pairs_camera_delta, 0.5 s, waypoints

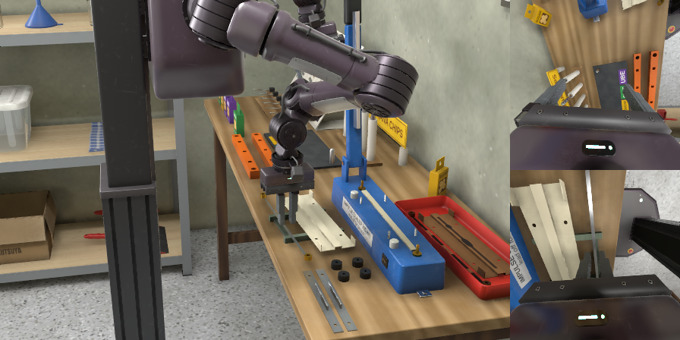R 71 107 1521, 1 92 38, -96 12 -26, 15. L 177 -259 1782, 22 93 31, -97 18 15, 110. Base. Camera 726, -1 -92 -38

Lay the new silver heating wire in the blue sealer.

R: position x=-5 y=+10 z=+27 rotation rx=+0.0 ry=+0.2 rz=+0.6 | L: position x=+0 y=+0 z=+0 rotation rx=+0.1 ry=+0.1 rz=-0.1 | base forward=+0 left=+0 turn_left=+0.0
